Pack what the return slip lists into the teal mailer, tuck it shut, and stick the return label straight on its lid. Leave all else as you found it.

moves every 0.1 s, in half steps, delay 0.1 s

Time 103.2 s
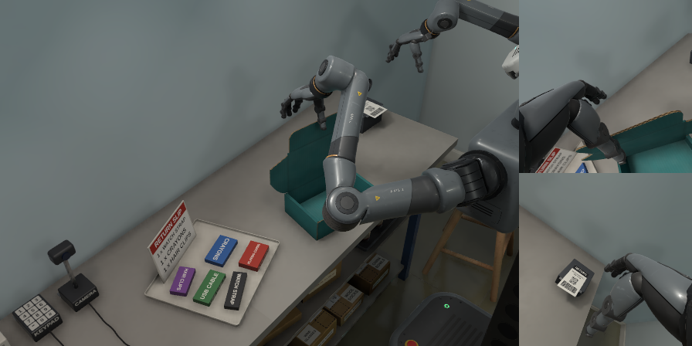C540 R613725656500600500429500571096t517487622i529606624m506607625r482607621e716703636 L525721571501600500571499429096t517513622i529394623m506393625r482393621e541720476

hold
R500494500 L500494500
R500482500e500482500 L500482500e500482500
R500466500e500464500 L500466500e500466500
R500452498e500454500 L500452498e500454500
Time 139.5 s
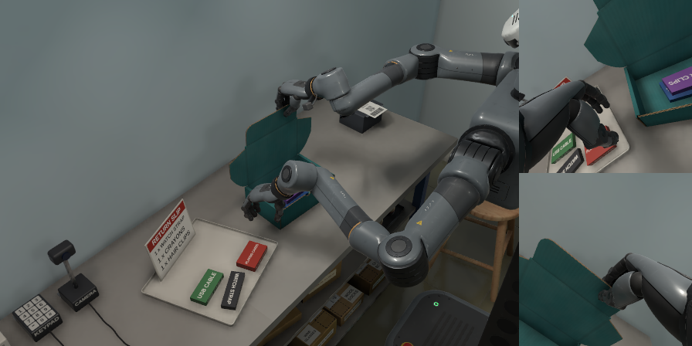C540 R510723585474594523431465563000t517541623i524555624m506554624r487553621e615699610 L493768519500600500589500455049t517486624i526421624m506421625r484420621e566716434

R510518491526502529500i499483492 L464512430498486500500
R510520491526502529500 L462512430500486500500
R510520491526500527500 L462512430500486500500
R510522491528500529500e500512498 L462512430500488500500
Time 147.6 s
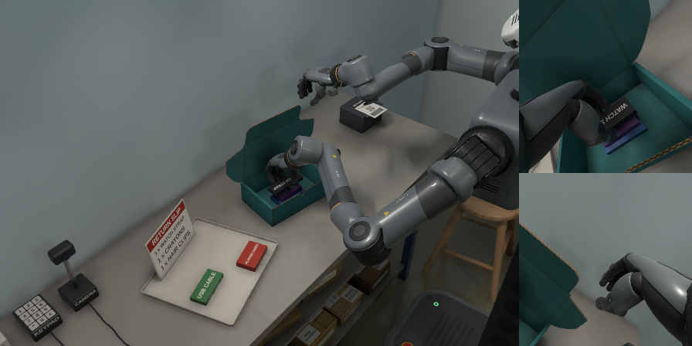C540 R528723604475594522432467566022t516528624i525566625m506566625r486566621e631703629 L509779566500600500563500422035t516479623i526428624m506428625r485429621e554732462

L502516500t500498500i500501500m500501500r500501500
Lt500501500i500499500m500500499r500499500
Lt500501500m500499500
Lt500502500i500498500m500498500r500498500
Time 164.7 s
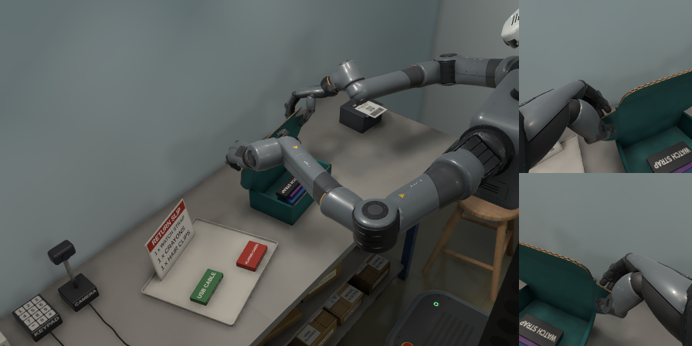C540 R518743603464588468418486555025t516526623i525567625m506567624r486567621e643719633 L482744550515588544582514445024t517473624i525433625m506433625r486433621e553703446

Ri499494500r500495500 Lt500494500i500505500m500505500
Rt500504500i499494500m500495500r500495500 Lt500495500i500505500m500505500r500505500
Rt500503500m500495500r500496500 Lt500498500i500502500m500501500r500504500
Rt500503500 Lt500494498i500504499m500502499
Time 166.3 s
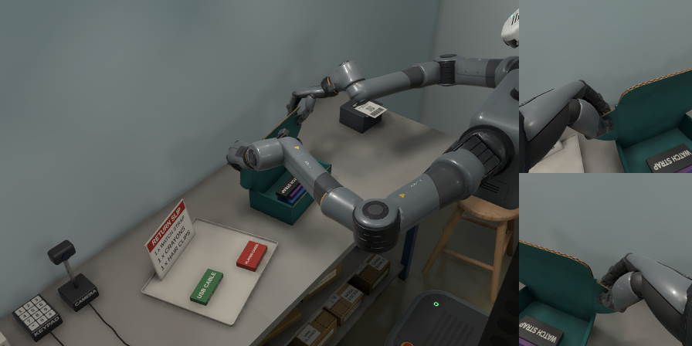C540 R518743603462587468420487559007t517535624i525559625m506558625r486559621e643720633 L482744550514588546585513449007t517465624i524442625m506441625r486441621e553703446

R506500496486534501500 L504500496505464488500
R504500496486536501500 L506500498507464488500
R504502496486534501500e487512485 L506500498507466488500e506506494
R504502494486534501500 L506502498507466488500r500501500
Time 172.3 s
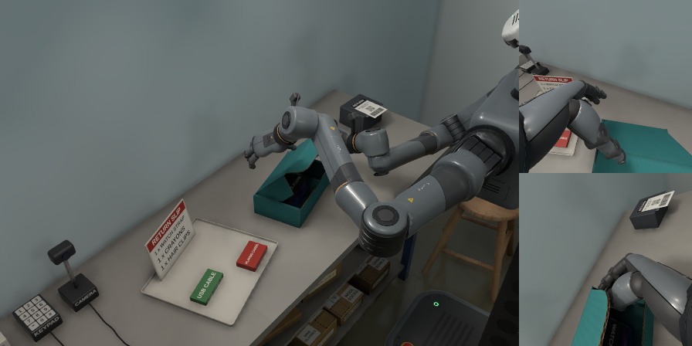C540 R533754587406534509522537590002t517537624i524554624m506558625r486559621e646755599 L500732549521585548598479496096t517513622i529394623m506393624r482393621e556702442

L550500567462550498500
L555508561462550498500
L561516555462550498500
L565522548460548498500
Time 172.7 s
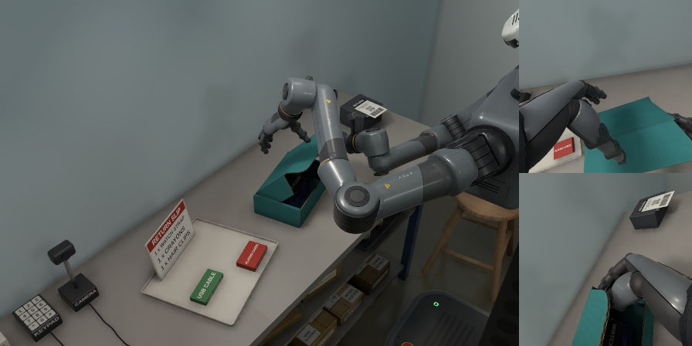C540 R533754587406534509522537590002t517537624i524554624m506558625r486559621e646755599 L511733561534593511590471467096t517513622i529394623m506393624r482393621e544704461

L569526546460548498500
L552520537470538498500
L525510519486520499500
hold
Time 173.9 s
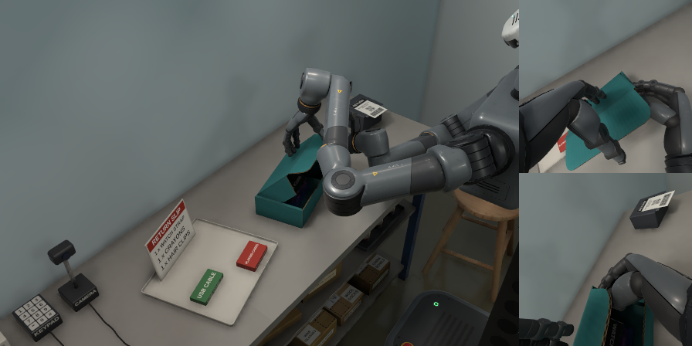C540 R533754587406534509522537590002t518538624i524554624m506557625r486559621e646755600 L528742566539590480581456461096t517513622i529394623m506393624r482393621e540707478

Rt500499500i500501500m500501500r500501500
Rt500499500m500502500r500502500
Rt500498500i500503500m500502500r500502500
Rt500498500i500503500m500503500r500503500
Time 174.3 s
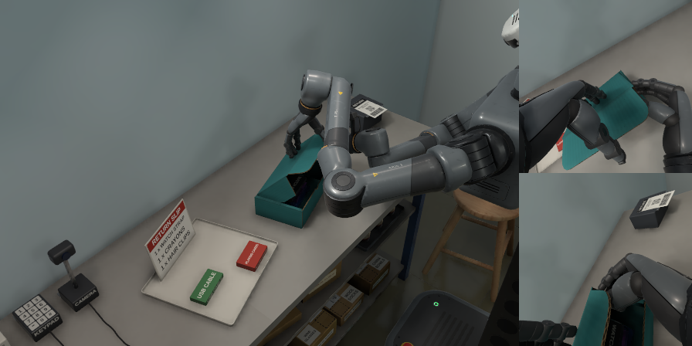C540 R533754588407534509522537590005t517535624i524554624m506559625r486561621e646755600 L529743566540590481581456461096t517513622i529394623m506393624r482393621e540708477

Rt500495499i501506500m500505499r500505500
Rt500490499i501511500m500509499r499509500
Rt500492500i501510501m500507500r499509500
Rt500495500r500504500
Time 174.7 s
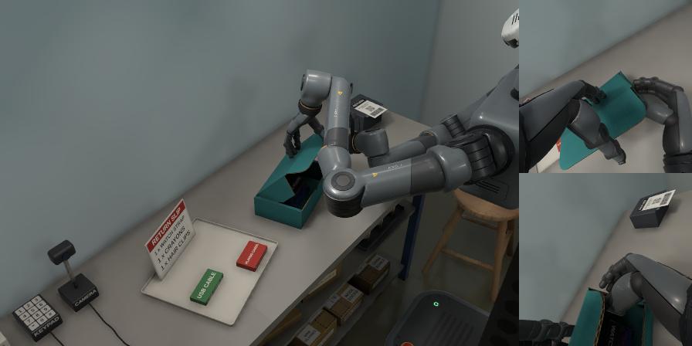C540 R532755587407535509522537590016t517530624i525561624m506564624r486566621e646755600 L528743566539590481581456461096t517513622i529394623m506393624r482393621e540708477

Rm500501500r500499500
Ri500501500r500497500
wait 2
R502498498
R512494495 Lm500500501
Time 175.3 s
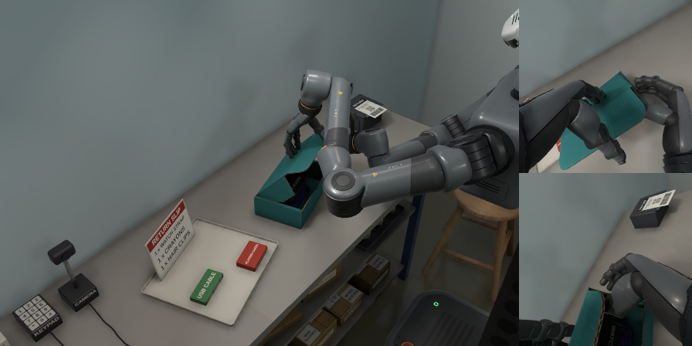C540 R532755587407535509522537590026t517526624i525568625m506568624r485568621e646755600 L528743566539590481581456461096t517513622i529394623m506393624r482393621e540708477

R524490493
R542486494
R554482501t500497500i500503500m500503500r500503500
R552486531502498500500t500492500i501509500m500508500r499508500e549518515
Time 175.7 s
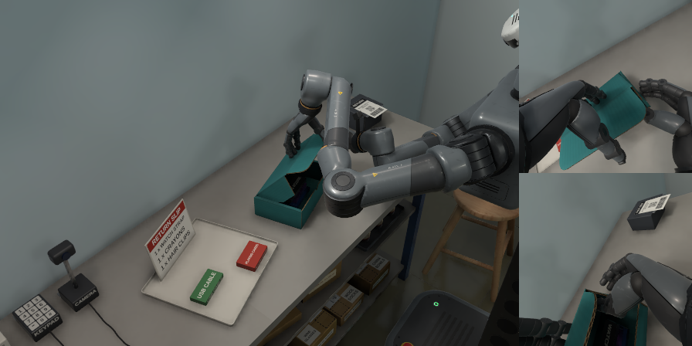C540 R538753586407535509522537590026t517526624i525568625m506568624r486568621e649757600 L528743566539590481581456461096t517513622i529394623m506393625r482393621e540708477

R537494558504492498500t500486500i501514500m500513500r499512500e562524507
R515502557516476493500t500483500i502516500m500516500r499513501e566524500
R494506542528462490500t500482500i502517500m500518500r499516501e555508519 Lm500500499
R480508533532454490500t500482500i501515500m500518500r499516500 L500502500
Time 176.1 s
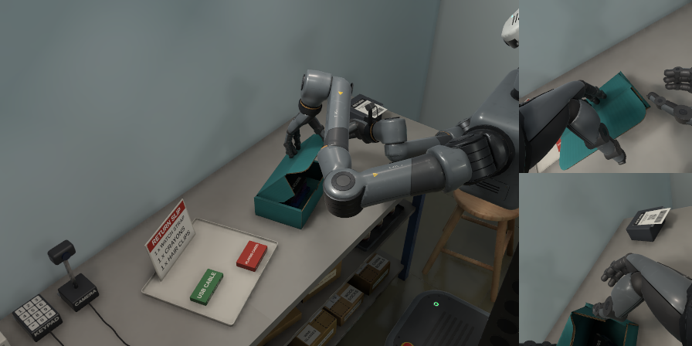C540 R546751595407537502515532594052t517513624i527581625m506581625r484580621e661761602 L529743566539590481581456461096t517513622i529394623m506393625r482393621e540708477

R474508532531452488500t500486500i501513500m500513500r499515499
R472508530533452488500
R470508530533450488500m500503500
R467510526531450488500e504444572
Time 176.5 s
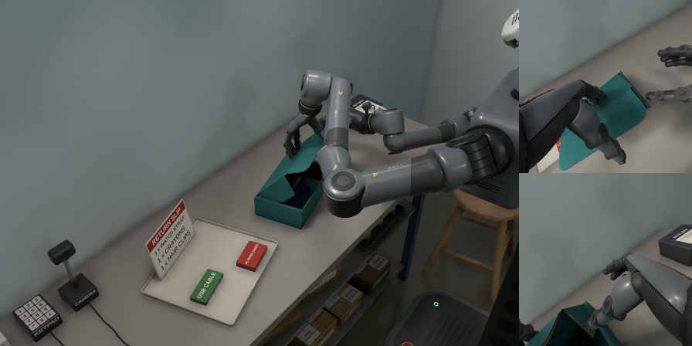C540 R541753601413546481483507598089t517493624i528599625m506599625r483598621e667756614 L528743566539590481581456461096t517513622i529394623m506393624r482393621e540708477

R467512520531452488500e494438568
R465514514531452488500e485436559 Lm500500501
R465514510531452488500e477432553
R466512506531452488500
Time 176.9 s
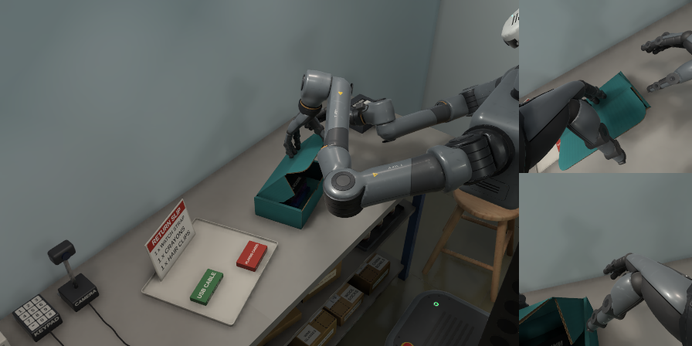C540 R535756604426558466452490587091t517493624i528600625m506600625r483600621e666744628 L528743566539590481581456461096t517513622i529394623m506393624r482393621e540708477

R468510504533452488500
R468510500533452488500
R468512498533452486500
R468512496531452486500
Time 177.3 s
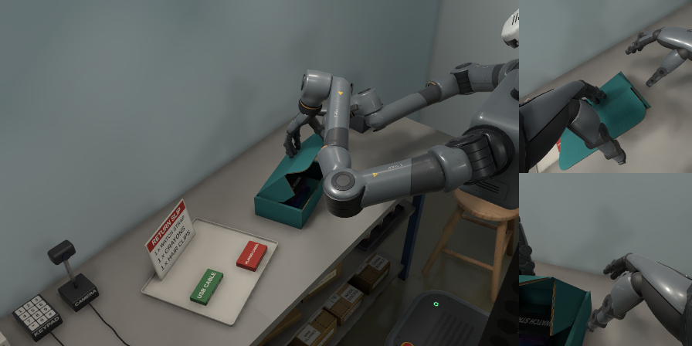C540 R527760604448575459421475555091t517493624i528600625m506600625r483600621e659728637 L529743566539590481581456461096t517513622i529394623m506393625r482393621e540708477

R466512494531452488500e424376506
R465512490533452488500e407360485
R465512488533452488500
R465512490531456488500
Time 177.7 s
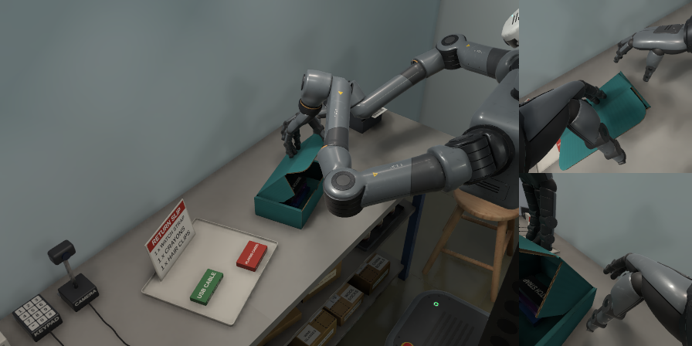C540 R521764602470588464405474516091t517493624i528600625m506600625r483600621e642703638 L529743566539590481581456461096t517513622i529394623m506393625r482393621e540708477

R465508492532458490500e392390396
R465506492534456490500e405438385
R465512488533454488500e424494394 Lm500500499
R471514486529458488500e446532421
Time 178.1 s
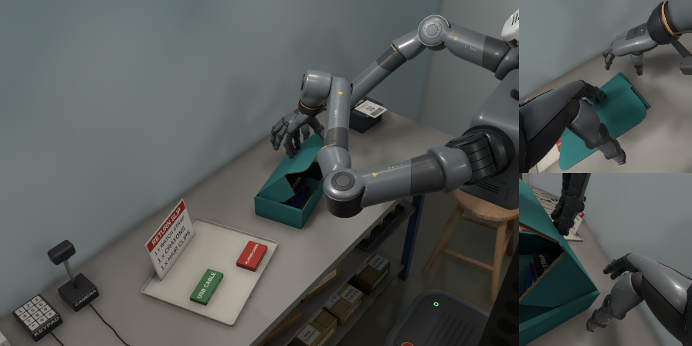C540 R515767600485596476404480483091t517493624i528600625m506600625r483600621e620681618 L528743566539590481581456461096t517513622i529394623m506393625r482393621e540708477

R475514485526462491500e467558448
R479512489524468491500e478582465 Le500502502
R488510495516480493500e491566476
Re497528490 Lm500499501
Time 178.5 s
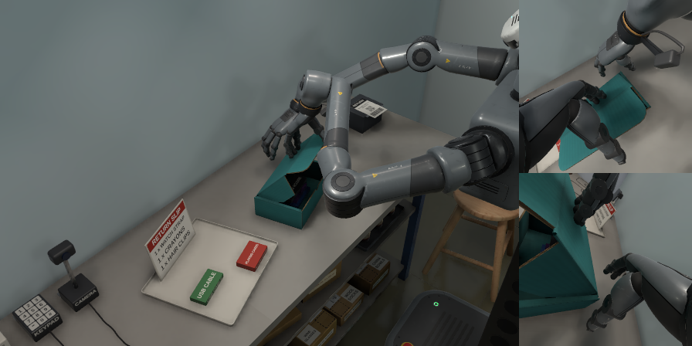C540 R510770597497600495413495451091t517493624i528600625m506600625r483600621e612692604 L528743566539590481581456461096t517513622i529394623m506393624r482393621e540708477

hold
hold
hold
hold
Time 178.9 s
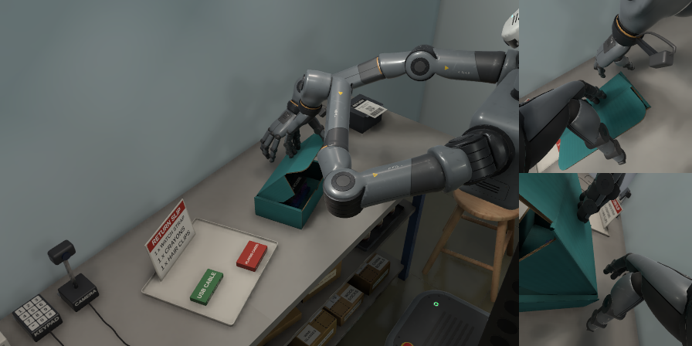C540 R509771597499600499416499446091t517493624i528600625m506600625r483600621e611696603 L528743566539590481581456461096t517513622i529394623m506393625r482393621e540708477

hold
R498498500
hold
hold
hold
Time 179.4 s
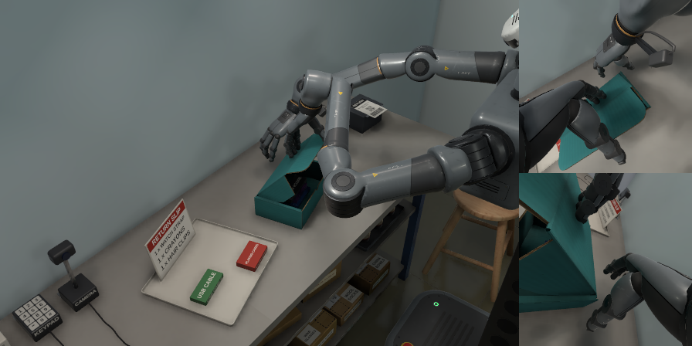C540 R508771597499600499416499446091t517493624i528600625m506600625r483600621e611696603 L528743566539590481581456461096t517513622i529394623m506393625r482393621e540708477

R504512494
R505526486e504510504
R507532482e504516506
R507530484e504518508 L500502500500500498500
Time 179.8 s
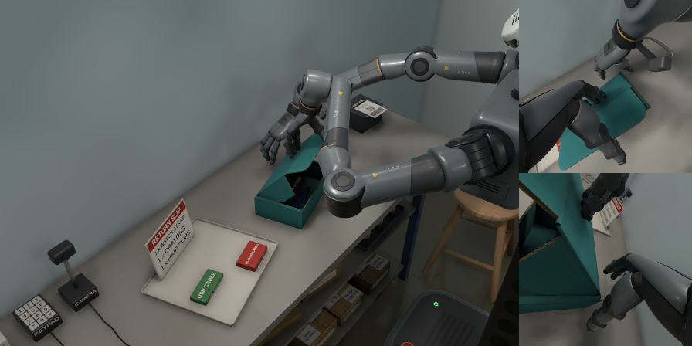C540 R509774595499600499416499446091t517493624i528600625m506600625r483600621e611697603 L528743566539590481581456461096t517513622i529394623m506393625r482393621e540708477

R509520487e507502510 L492502498495502490500m500501500
R510508491e505490512 L484504499491502484500
R506500496e507490510 L486508501
L492512500500500500500
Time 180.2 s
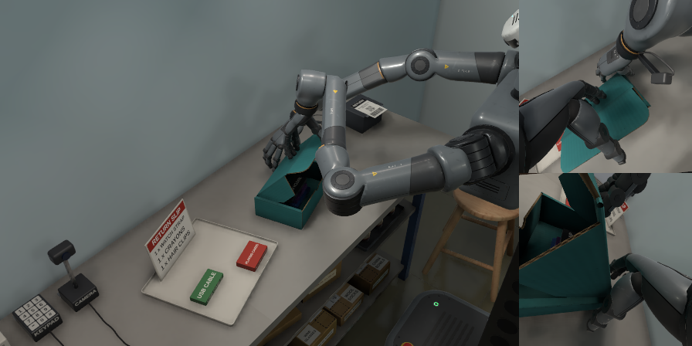C540 R511778593499600499416499446091t517493624i528600625m506600625r483600621e612698605 L527743566544587478578450462096t517513622i529394623m506393625r482393621e540708479

L502518496507500514500m500499500
L512520493511500521500
L514522493513498525500
L512524493513498525500
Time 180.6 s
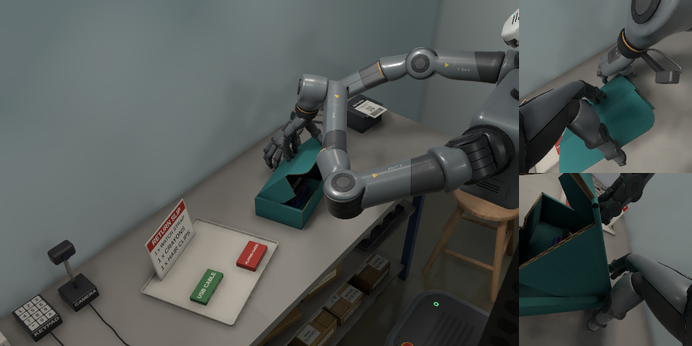C540 R511778592499600499416499446091t517493624i528600625m506600625r483600621e613698606 L527746565538591481581458460096t517514621i529394623m506393625r482393621e541709476

L508526496513500525500t500498501
L508526498513500525500t500497501
L506528498514500527500
L502530498513500525500t500495502
